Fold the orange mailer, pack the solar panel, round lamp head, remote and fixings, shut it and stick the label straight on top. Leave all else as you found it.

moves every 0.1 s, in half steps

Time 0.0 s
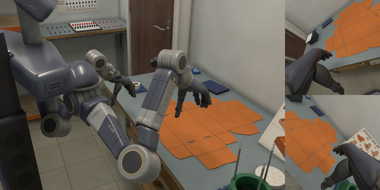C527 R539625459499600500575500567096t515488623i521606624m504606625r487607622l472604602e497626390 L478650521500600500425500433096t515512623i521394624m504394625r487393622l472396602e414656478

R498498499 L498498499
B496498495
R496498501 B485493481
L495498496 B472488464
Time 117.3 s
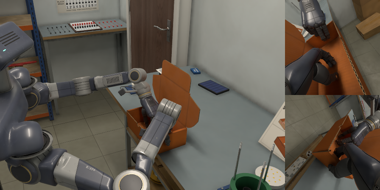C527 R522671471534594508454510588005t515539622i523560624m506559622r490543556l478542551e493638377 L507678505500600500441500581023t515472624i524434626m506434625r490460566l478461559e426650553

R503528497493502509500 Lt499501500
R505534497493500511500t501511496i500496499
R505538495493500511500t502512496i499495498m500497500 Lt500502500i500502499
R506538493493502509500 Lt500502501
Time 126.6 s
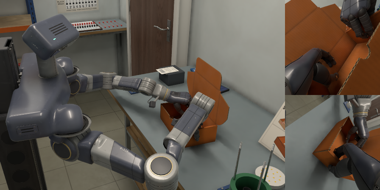C527 R552672480531595501466510593005t514538623i524559624m506558623r490543555l478542551e512638392 L554671523553585500418551527024t515473624i524434625m506434625r490460566l478461559e452658586

Le503440518
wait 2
Rt499511496i499494498m500496499
Rt499505498i499497499m500498499
R498500499t500499500i500501500m500501500
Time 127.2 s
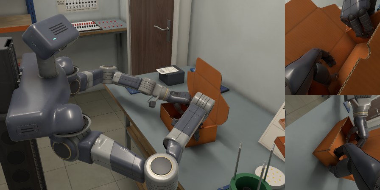C527 R552672480531595501466510593006t514538623i524559625m506558624r490543556l478542551e512637392 L554671523553585500419551527024t515473624i524434625m506434625r490460566l478461559e452650588

R498496499t500498500i500502500m500502500 L498494499
R496470499t500497500i500503500m500503500 L498472499
R496440499t500496500i500504500m500504500 L496446499e510458503
R494416498t500490500i500508500m500507500r500498504l501498502 L494420498e509436507
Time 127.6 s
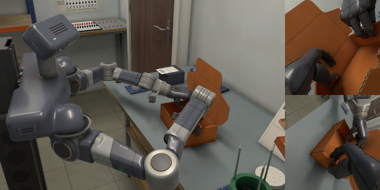C527 R552665480531595501466510593012t514535623i524562625m506561624r490543556l478542551e512634392 L554665523553585500418551527025t515473624i524434625m506433625r490460566l478461559e453646589

R491404495502504501500t501491501i500506501m500507501r500499504l500499503 L485406502499500502500e499428510
R486422475507522504500t501493501r500498507l501498506e501472502 L451420528497498510500e465428523
R482448453514542510500r500500504l500500504e470486444 L414440557497498518500
R479460442520554512500i500501500m500501501r500500503l500500502e455488423 L396450569496498524500
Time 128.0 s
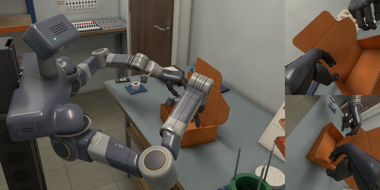C527 R549648473526597502487501599028t515525624i524569626m506568625r490541563l478540557e509627387 L540647531545589500414544525025t515473624i524434625m506433625r490460566l478461559e444630594

R477460442522556512500t500499500r500500502l500500502e448486426 L393450572496498524500
R479462442521556514500r500500502 L394452570496498524500
R480462443519556514500 L396450571495498526500
R480462445519554514500r500500501l501500501 L397450571495498526500
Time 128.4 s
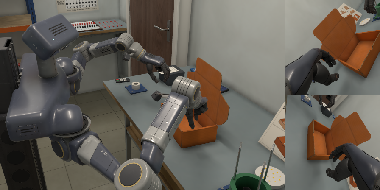C527 R544639461519598508530487594029t515525624i524569625m506569625r490541565l478540558e497625371 L517636547529596497407529522025t515473624i524434625m506433625r490460566l478461559e422623599

R480462445519554514500r500499501e439480450 L403454567496498524500
R479462442519554514500e434476453 L439472541
R479464447518550511500r500499501l500499501e440478463 L479490515498500506500
R488480468511530507500e464488480 L497500503
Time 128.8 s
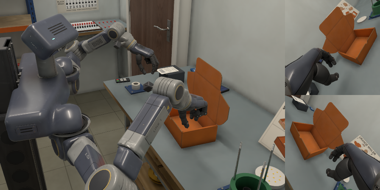C527 R540631449515598515564479574029t515525624i524569625m506569625r490540566l479539559e483620361 L506631554521598495405521521025t515473624i524434625m506433625r490460566l478461559e412623599

Re491496495
R500498500
R500498500500500500500
hold
hold
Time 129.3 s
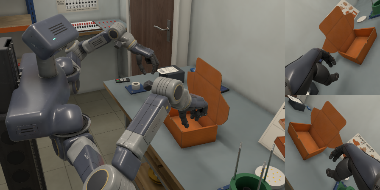C527 R540631449514598515566479573029t515525624i524569625m506569625r490540566l479539560e481620360 L506631554520598495404521521025t515473624i524434625m506433625r490460566l478461559e412623599

R496498499
R496498499 L498498501
hold
hold
hold
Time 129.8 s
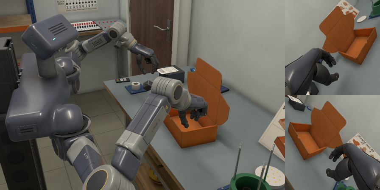C527 R540631449514598515566479573029t515525624i524569625m506569625r490540566l479539560e481620360 L506631554520598495404521521025t515473624i524434625m506433625r490460566l478461559e412623599

Le510508501
Le522526504
Le530536504
L498500499
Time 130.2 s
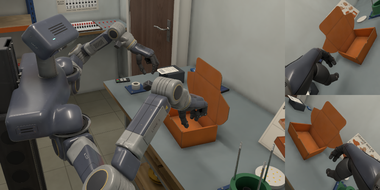C527 R540631449514598515566479573029t515525624i524569625m506569625r490540566l479539560e481620360 L506631554520598495404521521025t515473624i524434625m506433625r490460566l478461559e415627600

Le510510501
hold
hold
hold
Re506508502
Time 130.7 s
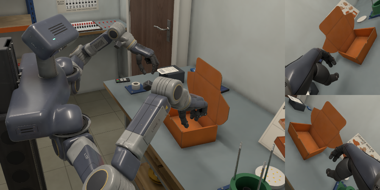C527 R540631449514598515565479573029t515525624i524569625m506569625r490540566l479539560e481620360 L506631554520598495404521521025t515473624i524434625m506433625r490460566l478461559e416629600

Re519530505
Re532544513
R498500499e533548515
Re522528512
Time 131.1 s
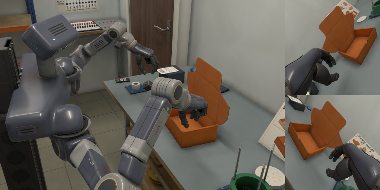C527 R540631449514598516565479573029t515525624i524569625m506569625r490540566l479539560e487628363 L506631554520598495404521521025t515473624i524434625m506433625r490460566l478461559e416629600

hold
hold
B500501498
B501503490
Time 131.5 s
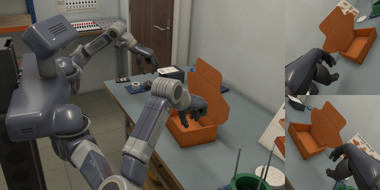C527 R539631449514598515566479573029t515525624i524569625m506569625r490540566l479539560e487629363 L506631554520598495404521521025t515473624i524434625m506433625r490460566l478461559e417629600

B503508476
B506513460
B508517448
B509519439
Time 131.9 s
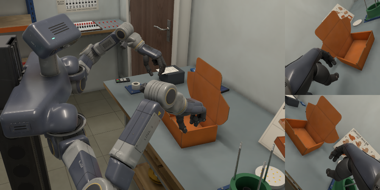C527 R537631440516598514573479565029t515525624i524569625m506569625r490540566l479539560e476629361 L516631548520598493407521532025t515473624i524434625m506433625r490460566l478461559e432629604

B509521433
B510522430
B510522432
B509520437
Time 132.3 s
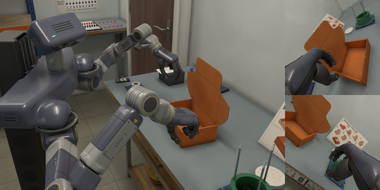C527 R530631424518598510585479548029t515525624i524569625m506569625r490540566l479539560e453629360 L532631535518598489416521550025t515473624i524434625m506433625r490460566l478461559e462629607

B508517445
B506514457
B504509471
B502504486
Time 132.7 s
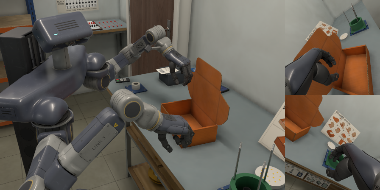C527 R524631415519598507591479536029t515525624i524569625m506569625r490540566l479539560e439629362 L541631525516598487424521561025t515473624i524434625m506433625r490460566l478461559e481629605

hold
hold
hold
hold
